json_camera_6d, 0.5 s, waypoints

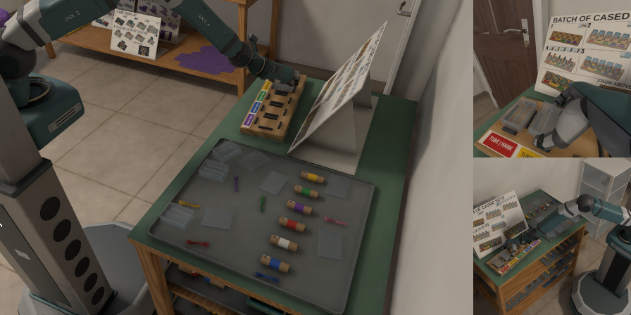R 163 -257 1222, 20 16 97, 95 21 -24, 43, tips 15 6 124, 15 84 125, 6 44 67. Base. Camera 694, 0 -73 -68
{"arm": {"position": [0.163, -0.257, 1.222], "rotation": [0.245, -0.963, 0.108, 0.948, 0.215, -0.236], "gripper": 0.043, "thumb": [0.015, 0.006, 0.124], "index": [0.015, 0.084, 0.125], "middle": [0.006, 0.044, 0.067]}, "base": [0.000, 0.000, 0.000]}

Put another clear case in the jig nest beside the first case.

{"arm": {"position": [0.163, -0.257, 1.222], "rotation": [0.245, -0.964, 0.107, 0.948, 0.215, -0.235], "gripper": 0.049, "thumb": [0.015, 0.002, 0.124], "index": [0.015, 0.089, 0.126], "middle": [0.006, 0.044, 0.067]}, "base": [0.000, 0.000, 0.000]}
